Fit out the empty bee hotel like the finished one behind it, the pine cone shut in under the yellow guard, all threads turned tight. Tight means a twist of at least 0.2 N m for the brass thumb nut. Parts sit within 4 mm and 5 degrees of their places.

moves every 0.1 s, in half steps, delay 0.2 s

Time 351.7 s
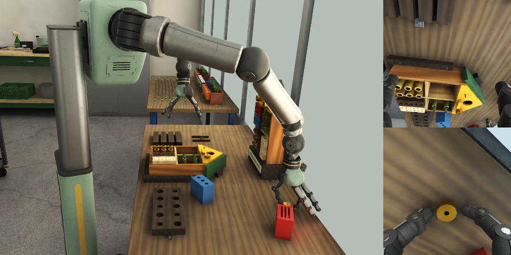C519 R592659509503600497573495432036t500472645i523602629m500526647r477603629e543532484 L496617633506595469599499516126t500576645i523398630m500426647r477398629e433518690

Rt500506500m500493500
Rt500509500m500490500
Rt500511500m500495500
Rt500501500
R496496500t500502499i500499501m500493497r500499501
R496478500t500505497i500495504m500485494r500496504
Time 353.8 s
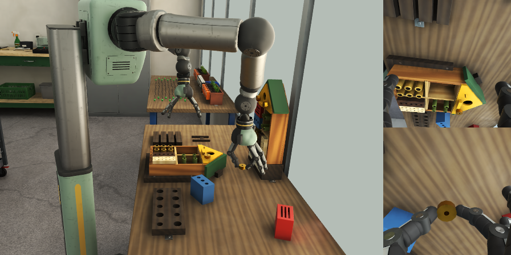C519 R550631528505600497591495458022t500479645i523578645m500518646r477581644e541513470 L495618633506595469599499516126t500576645i523398630m500426647r477398629e433518690

R406494550500486502500
R411492558500484502500
R422492570500484500500
R435494581502484500500e508506606
R451494593502482502500
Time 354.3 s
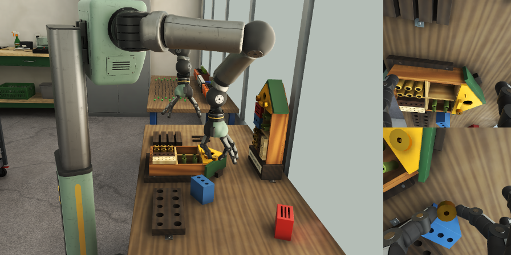C519 R525630542505600498596495472022t500479645i523578644m500518646r477580644e545515485 L496617633506595469599499516126t500576645i523398630m500426647r477398629e433518690

R469494597500482500500
R485494599500484500500
R497492602500486500500
R504492603502486500500
R507496599502484500500
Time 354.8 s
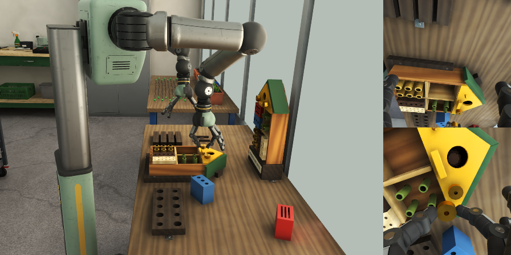C519 R517628569505600499599495487022t500479645i523578644m500518646r477580644e546516513 L495618633506595469599499516126t500576645i523398630m500426647r477398629e433518690

R506510589502484500500
R503524577502486500500
R503536543500490500500
R501538510500494498500
R500524496
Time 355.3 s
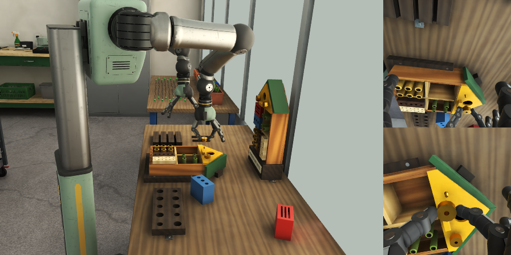C519 R518632593504600500600496501022t500479645i523578644m500518646r477580644e540519534 L495618633506595469599499516126t500576645i523398630m500426647r477398629e433518690

hold
R498498496502500500500 L498498496
hold
R498500498
R500502498498500502500
